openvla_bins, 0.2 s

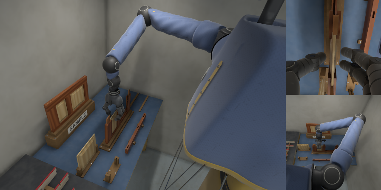R -190 135 1110, -10 82 57, 94 27 -22, 29, tips 0 -27 176, 15 25 178, -15 25 177. Base. Camera 972, 11 -81 -58

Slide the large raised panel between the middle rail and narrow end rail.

132 101 106 129 127 127 60 128 126 129 128 130 129 128 130 129 128 128 128
